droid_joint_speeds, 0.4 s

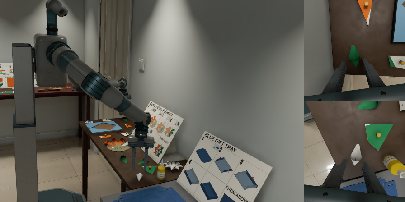R joints 48 79 -85 100 -111 61 -37, 407 -594 58, -5 -11 -99, 91 -42 0, 47. L joints 33 31 -33 85 39 -95 126, 638 322 58, 9 2 -100, -98 -19 -9, 47. Torso joints 832. Camera -122 -1799 758, 42 87 -25, 91 -41 7

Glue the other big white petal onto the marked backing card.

[0.05, -0.13, -0.22, -0.20, -0.02, -0.18, 0.00, 0.64, 0.00, 0.00, 0.00, 0.00, 0.00, 0.00, 0.00, 0.63, 0.000]
